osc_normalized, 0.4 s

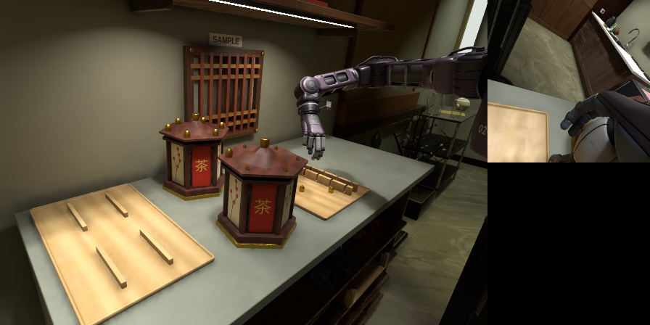R 384 -296 158, 0 0 -100, -15 99 0, 31, tips 13 18 105, 20 61 105, 5 61 106, -8 34 56, -17 33 50. Base. Camera 619 519 446, -3 -93 -37, -100 1 6

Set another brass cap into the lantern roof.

[-0.381, -0.189, -0.364, -0.007, -0.004, 0.331, 0.24, 0.000, 0.000, 0.000, 0.000, 0.000, 0.000, 0.000, 0.000, 0.000, 0.000, 0.000, 0.000, 0.000, 0.000, 0.000, 0.000, 0.000, 0.000]
